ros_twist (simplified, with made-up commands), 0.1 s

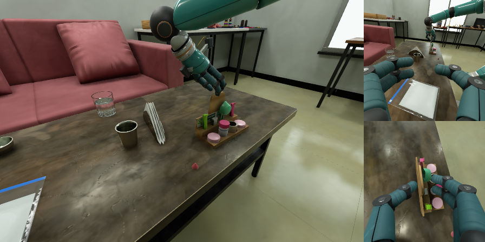R 471 -447 163, -20 -63 -75, -98 13 16, 26, tips 0 -22 146, 12 21 146, -12 21 147. L 480 274 267, 11 -99 -6, -99 -11 4, 34, tips 0 26 130, 12 -25 131, -12 -25 130. Base. Head -39 32. Camera 154 -56 340, 66 -54 -52, -63 -78 0

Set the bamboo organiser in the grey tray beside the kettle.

right_twist: {linear: {x: 0.002, y: -0.046, z: -0.045}, angular: {x: 0.00, y: 0.00, z: 0.00}}
right_gripper: {position: 0.024}
right_thumb: {thumb_x: 0.000, thumb_y: 0.013, thumb_z: -0.001}
right_index: {index_x: 0.000, index_y: 0.000, index_z: 0.000}
right_middle: {middle_x: 0.000, middle_y: 0.000, middle_z: 0.000}
left_twist: {linear: {x: 0.000, y: 0.000, z: 0.000}, angular: {x: 0.00, y: 0.00, z: 0.00}}
left_gripper: {position: 0.034}
left_thumb: {thumb_x: 0.000, thumb_y: 0.000, thumb_z: 0.000}
left_index: {index_x: 0.000, index_y: 0.000, index_z: 0.000}
left_middle: {middle_x: 0.000, middle_y: 0.000, middle_z: 0.000}
cmd_vel: {linear: {x: 0.000, y: 0.000}, angular: {z: 0.00}}
head: {pan: 0.00, tilt: 0.00}
